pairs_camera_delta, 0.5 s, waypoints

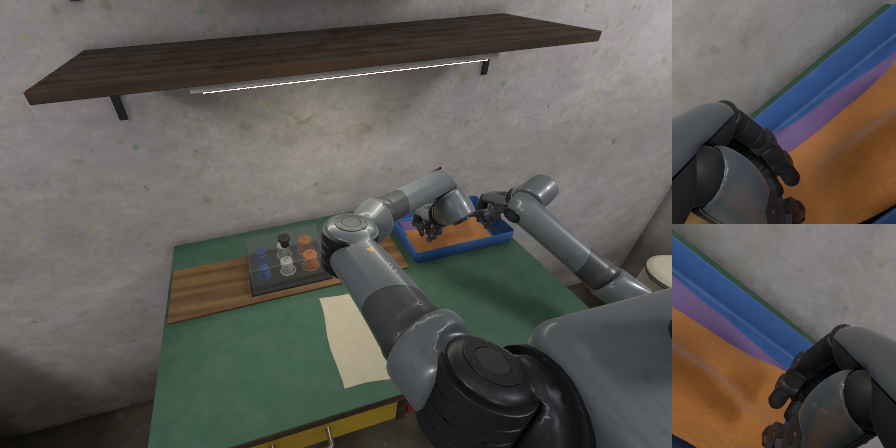R 450 -8 1068, 0 71 70, -25 -68 69, 12, tips 17 33 124, 25 63 124, 6 61 125, -13 40 66. L 266 30 1022, 1 73 69, 25 66 -71, 10, tips 17 -34 123, 25 -61 124, 6 -61 124, -13 -41 66. Base. Camera 715, -4 -80 -61

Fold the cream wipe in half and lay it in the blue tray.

R: position x=-13 y=-16 z=-52 rotation rx=-1.8 ry=+0.3 rz=-0.3 grip=+15 thumb thumb_x=+0 thumb_y=-10 thumb_z=+0 index index_x=+1 index_y=+7 index_z=+0 middle middle_x=+0 middle_y=+9 middle_z=+0 ring ring_x=+0 ring_y=+0 ring_z=+0 | L: position x=-15 y=-15 z=-48 rotation rx=-0.7 ry=+0.2 rz=-0.2 grip=+16 thumb thumb_x=+0 thumb_y=+10 thumb_z=+0 index index_x=+1 index_y=-8 index_z=+0 middle middle_x=+0 middle_y=-9 middle_z=+0 ring ring_x=+0 ring_y=+0 ring_z=+1 | base forward=+0 left=+0 turn_left=+0.0
